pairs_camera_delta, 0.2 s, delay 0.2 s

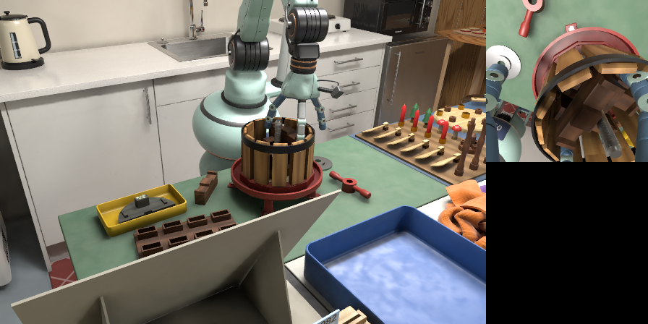R 132 -78 1031, -4 89 45, -87 19 -45, 141, tips 0 -82 147, 66 38 148, -67 38 148. Base. Camera 576, -1 -88 -47

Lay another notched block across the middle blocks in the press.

position x=+0 y=-7 z=-3 grip=-7 thumb thumb_x=+0 thumb_y=+5 thumb_z=+0 index index_x=-3 index_y=-1 index_z=-1 middle middle_x=+4 middle_y=-1 middle_z=-1 | base forward=+0 left=+0 turn_left=+0.0
